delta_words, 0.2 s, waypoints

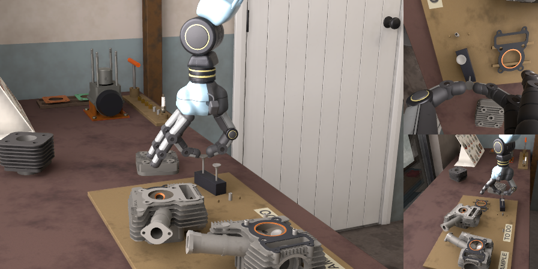R 5 458 1347, 1 100 0, -98 1 -22, 12, tips 0 -21 158, 30 112 167, 0 14 160, -30 112 167. Camera 540, 0 29 96, 100 -1 0

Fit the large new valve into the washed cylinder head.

R left 3 up 51 near 8 tipaway 0 close 12t500506498i500487508m500491496r500487508
